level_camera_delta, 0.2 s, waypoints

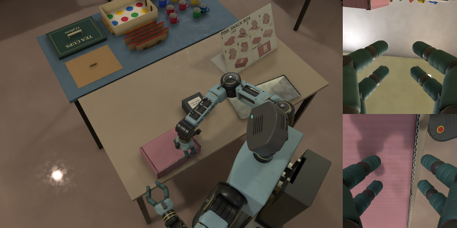R 35 1357 623, 0 100 0, 57 0 -82, 46, tips 18 -30 131, 19 33 131, -19 32 131, -19 -31 131. L -112 1331 426, -50 2 87, -87 8 -50, 28, tips 18 22 131, 19 -22 131, -19 -22 131, -19 22 131. Base. Camera 2224, -2 85 52, 100 2 0

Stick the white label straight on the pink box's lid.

R500467501500500500489t500504500i500495500m500495500r500504500 L500500500500500500499t500501500i500500500m500500500r500500500 B500500500
